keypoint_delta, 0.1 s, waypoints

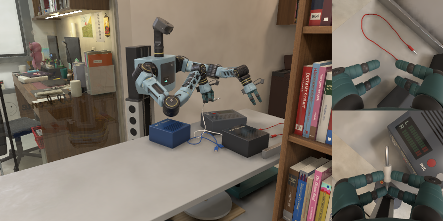R 266 441 1541, 36 93 4, -27 14 -95, 8, tips 19 -12 108, 19 12 107, -19 7 109, -19 -8 109. L 529 431 1451, 41 82 -40, -35 -26 -90, 26, tips 19 21 109, 19 -21 109, -19 -21 109, -19 22 109. Base. Camera 559, -1 30 95, 100 2 0

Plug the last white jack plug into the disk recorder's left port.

R500500500498501493502499508t500504497i500493495m500491493r500509493 L502498499496501498499504506t500500500i500500500m500499500r500500500 B511584401
